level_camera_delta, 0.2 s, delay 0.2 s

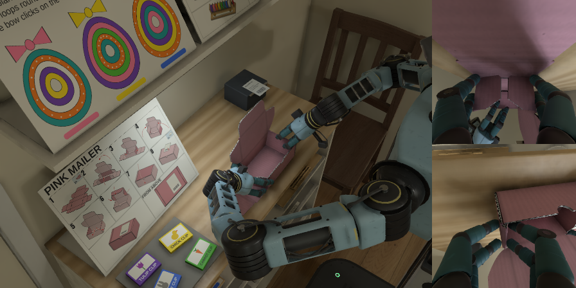R 214 998 953, -50 83 24, -60 -13 -79, 10, tips 19 -14 128, 19 13 128, -19 12 128, -19 -12 128. L 106 1037 823, 47 63 61, -79 0 61, 80, tips 18 49 132, 19 -47 133, -19 -57 132, -19 60 132. Base. Camera 1066, 0 73 68, 100 1 0

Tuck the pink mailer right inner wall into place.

R502499500505502507501t500496503i500502502m500506503r500494503 L500501499500500500484t500478499i500534496m500540500r500458500 B500500500
